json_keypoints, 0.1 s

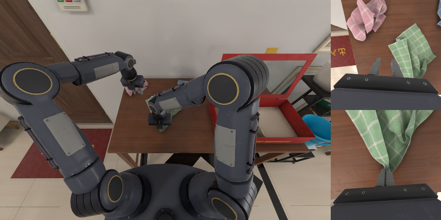R 365 28 27, 0 0 -100, 0 -100 0, 2. L 554 160 122, 14 -9 -99, -17 -98 6, 31. Base. Head 0 54. Camera 46 1 650, 58 0 -81, 0 -100 0
{"right": {"points": [365.5, 28.1, 147.2, 365.2, 38.7, 27.2, 365.2, 16.9, 27.2]}, "left": {"points": [537.1, 170.7, 240.6, 549.8, 135.5, 123.8, 558.4, 185.3, 120.7]}, "base": [0.0, 0.0, 0.000], "head": [0.001, 0.948]}

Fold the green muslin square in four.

{"right": {"points": [365.8, 28.2, 147.1, 365.6, 38.5, 27.1, 365.6, 17.2, 27.2]}, "left": {"points": [538.5, 169.3, 240.2, 551.1, 134.2, 123.4, 559.1, 184.1, 120.2]}, "base": [0.0, 0.1, 0.000], "head": [0.003, 0.948]}
